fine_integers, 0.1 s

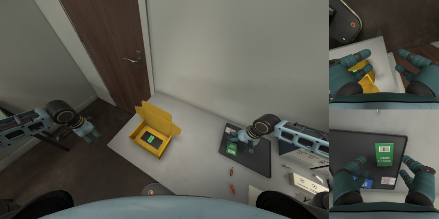R 353 -409 850, 0 0 -100, 43 90 0, 74, tips 18 -46 131, 19 45 131, -19 45 131, -19 -45 131. L 375 364 925, 8 0 -100, 70 71 5, 49, tips 19 33 116, 19 -32 116, -19 -33 116, -19 33 116. Base. Head 0 52. Camera 128 0 1454, 62 0 -79, 0 -100 0
35274,-40882,85024,6854,30658,-40,7443,1848,-4553,13076,1857,4510,13109,-1857,4511,13092,-1857,-4495,13096,37517,36391,92488,11631,28391,402,4900,1856,3271,11602,1857,-3249,11589,-1857,-3296,11622,-1857,3277,11608,0,0,0,14,9063

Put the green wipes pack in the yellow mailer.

35159,-40789,83879,6853,30661,-43,7055,1848,-4253,13076,1857,4110,13109,-1857,4111,13092,-1857,-4095,13096,37501,36408,92491,11627,28383,381,4854,1856,3429,11628,1857,-3338,11597,-1857,-3340,11627,-1857,3374,11621,9,-27,3,27,9063
